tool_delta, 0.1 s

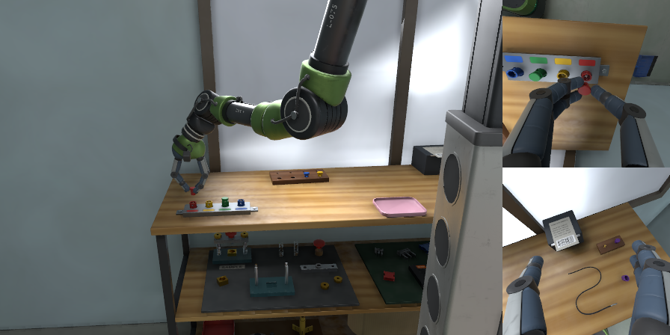R 675 291 1115, 19 71 68, 96 0 -27, 126, tips 0 -75 146, 12 74 147, -12 74 147. L -182 417 1013, -1 100 0, -100 -1 1, 11, tips 0 15 146, 12 -12 147, -12 -13 147. Base. Camera 494, -1 34 94, 100 3 0

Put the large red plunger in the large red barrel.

R500500500 L503504516502502500496t500498499i500501499m500501499 B500500500
